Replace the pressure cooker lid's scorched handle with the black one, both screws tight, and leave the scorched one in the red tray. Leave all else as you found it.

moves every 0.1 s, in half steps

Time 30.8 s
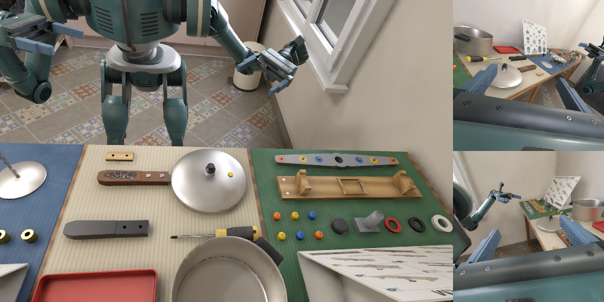C548 R418582393599507486487485402110e354648426 L533597400432507427427489567110e540637493

hold
R500496500 L500496500
R500484500e500484500 L500484500e500484500
R500468500e501468502 L500468500e498468501
R500454500e500454500 L500454500e500454500
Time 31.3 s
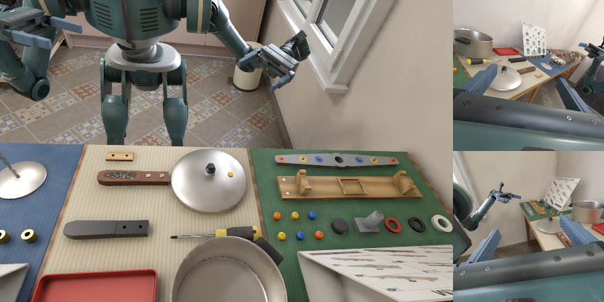C548 R418577393599507486487485402110e354645426 L533592400432507427426489567110e540633493

R500446500e498450490 L500446500e504452498
R500446500e498450490 L500446500e505452498
R500452500e498452495 L500452500e502454499
R500458500e499458503 L500458500e500456500
R500458500e501458502 L500458500e500456500
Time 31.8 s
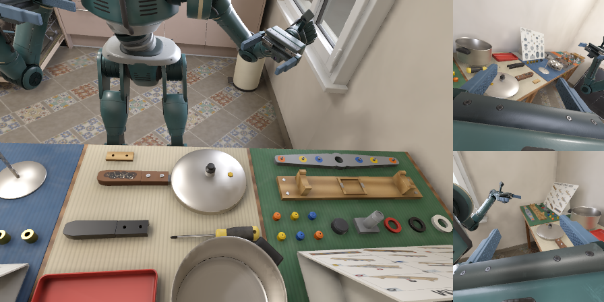C548 R418565393599507486488485402110e353632424 L533580400432507427426489567110e541621493

R500458500e501458502 L500458500e498458501
R500458500e501458502 L500458500e498458501
R500460500e502460504 L500460500e498458501
R500468500e503464512 L500468500e495462502
R500482500e504478514 L500482500e493474503
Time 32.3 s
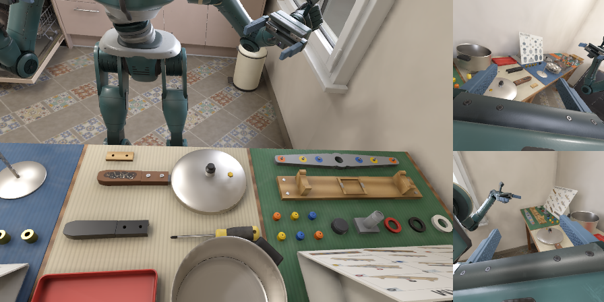C548 R417555393599507486487485402110e354621425 L533570400432507427427489567110e540610493

hold
hold
hold
hold
hold
B502502500
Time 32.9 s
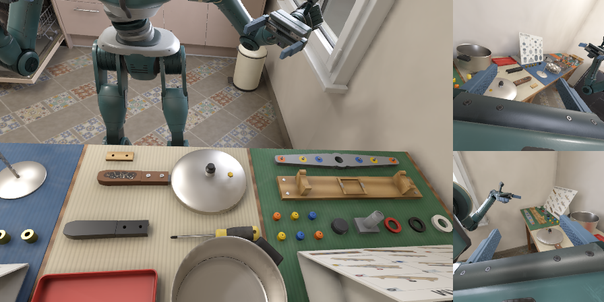C548 R417554393599507486487485402110e354620427 L533569400432507427426489567110e540609493

B507506500
B515512499
B523518498
B530524498
R502500499 B535529498
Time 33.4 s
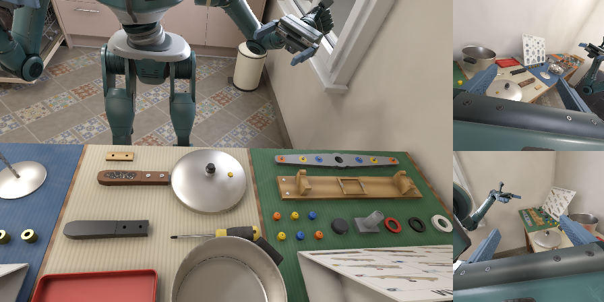C548 R423554387599507486487485402110e362620419 L539569394432507427427489567110e548609485

B540532498
B543535498
B545536498
B546537497
B546537497
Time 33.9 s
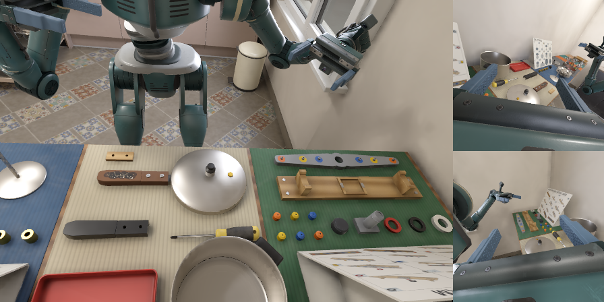C548 R445554365599507485486485402110e382620400 L560569371431507428427489568110e568609464

B544536498
B540532498
B535528498
B530524498
B524520499
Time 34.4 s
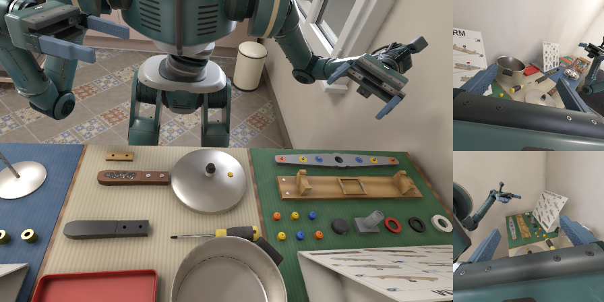C548 R462554347599507484486485402110e400620382 L578569352431507428428489568110e587609445

B517514499
B509507499
hold
hold
hold
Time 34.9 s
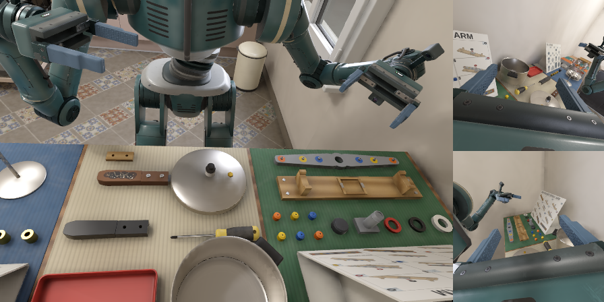C548 R466554343599507484485485402110e404620378 L582569347431507428428489569110e591609440

hold
hold
hold
R525538476503496512460 L451510497502516490460
R550576450507492525460 L402518495505532481460
R561596436509490531460 L379522494506540473460
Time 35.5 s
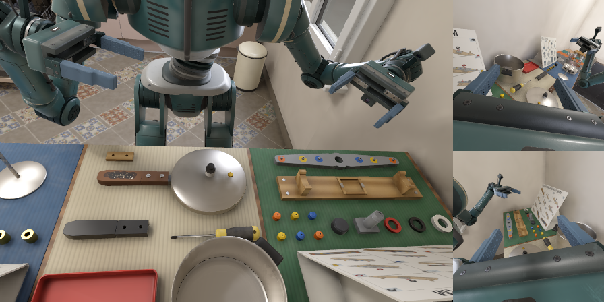C548 R470559340598512486488486402104e404620377 L575571347426511434433492574102e593608439

R560594439507490532460e512488468 L380522496506540473462
R559594441507490532460e519488463 L380524496506542473500
R557594440509490531460e522486460 L382524495506542473500
R552588444508492527460e522484464 L389522496505538476500
R548582451507492525467e525486467 L396520497506536478500
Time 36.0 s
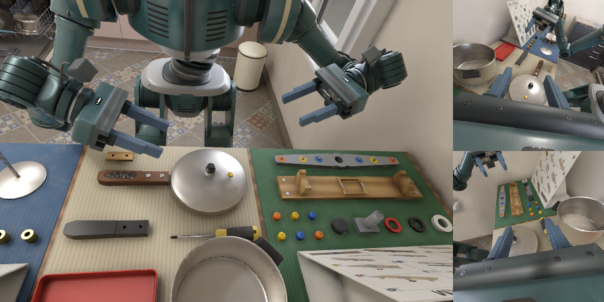C548 R486585323591541498502493400055e408617368 L542577345412534468466500594060e606597426

R544576457505494522500 L403520499506534478500e533448405
R539572459504496518500 L411520497506532478500e499488387
R538568462502496514500 L422516497503528481500e470524387
R539572463504496514500 L451508497501518488500e472524427
R539576465503496512500 Le488508473
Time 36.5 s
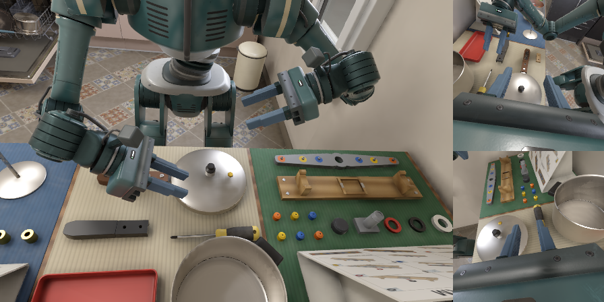C548 R497605313583555505508498400031e415615362 L521581345414550492491500600060e605594401

R538576468502498510500
R536576471501498508500
R535576470501500506500
R530566474501500506500
R518538486
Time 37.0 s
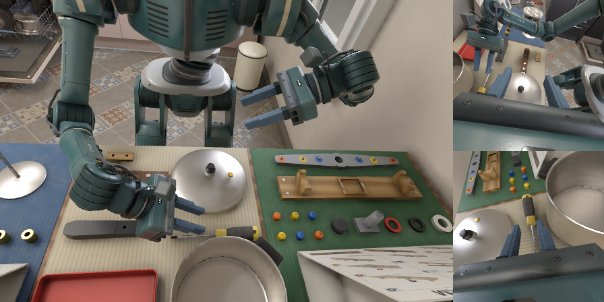C548 R506624305579561508510500400031e423614360 L521581345414550492491500600060e605594401

R505512496
R500500500
hold
hold
Re477486486
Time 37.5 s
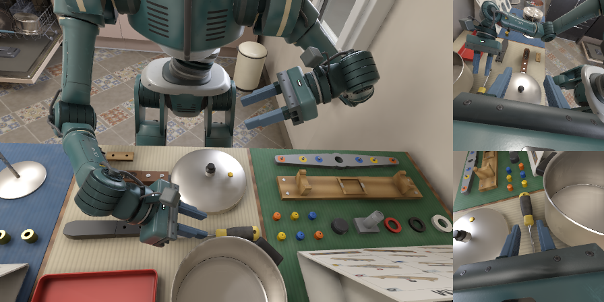C548 R507625304579561508510500400031e423614360 L521581345414550492491500600060e605594401

R500498500e453472473
Re444460466
Re448456466
R500498500e452452466
Re457450466
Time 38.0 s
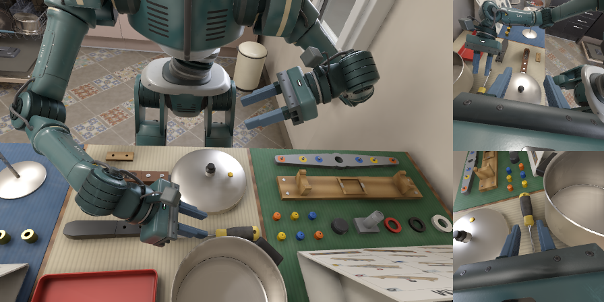C548 R507625304579561508510500400031e411604352 L521581345414550492491500600060e605594401

R499498498e464448468
Re469446470
Re475444472
R500500500e479444472
Re484444474
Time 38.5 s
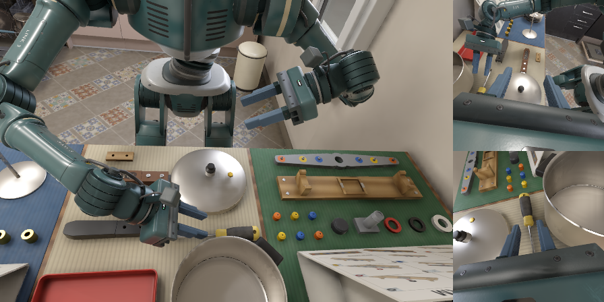C548 R507626304579561508510500400031e403590344 L521581345414550492491500600060e605594401

R502498499e490446476
Re492442477
Re496446480
hold
hold
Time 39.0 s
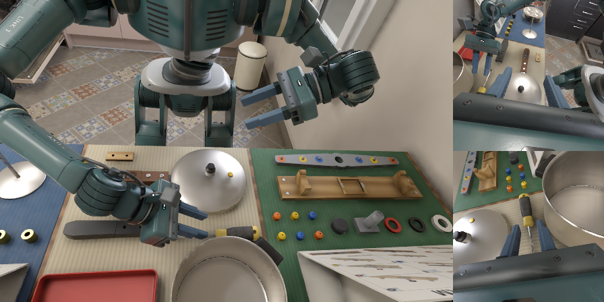C548 R507625304579561508510500400031e401577339 L521581345414550492491500600060e605594401

hold
R507526506
R514552511
R516562512498500501500
R511554506498502501500e516520502
